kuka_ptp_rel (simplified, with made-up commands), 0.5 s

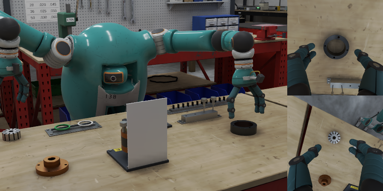R joints 55 126 -33 111 -61 87 78, 349 -481 993, -11 -6 -99, -45 89 0, 72, tips 0 -45 146, 12 44 146, -12 44 146. L joints 109 52 -69 59 -93 89 -59, 677 230 931, 14 0 -99, -1 -100 0, 102, tips 0 60 146, 12 -59 147, -12 -59 147. Torso joints 405. Base. Camera 1627 -632 1320, -86 43 -26, 45 89 -2

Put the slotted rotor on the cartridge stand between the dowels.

R: PTP_REL {A1 0.17, A2 -0.77, A3 -1.59, A4 -0.34, A5 -1.38, A6 -0.31, A7 -2.61}
R: GRIP(71.8)
L: PTP_REL {A1 0.31, A2 0.07, A3 0.06, A4 0.05, A5 0.00, A6 0.20, A7 0.05}
L: GRIP(102.7)
SET_torso({t1 -1.4})
